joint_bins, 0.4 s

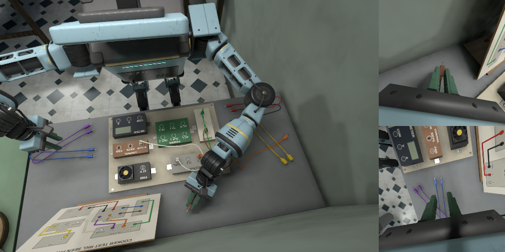R joints 139 78 -94 119 -71 95 -47, 401 -358 224, 0 18 -98, 100 0 0, 25. L joints 105 35 -90 86 65 -35 -159, 682 96 78, 58 -49 -65, -64 -77 0, 11. Torso joints 393. Base. Camera 718 82 932, -40 7 -91, 16 99 0

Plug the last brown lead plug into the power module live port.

128 128 128 128 128 128 128 59 168 135 136 140 186 43 139 0 128 128 128 128
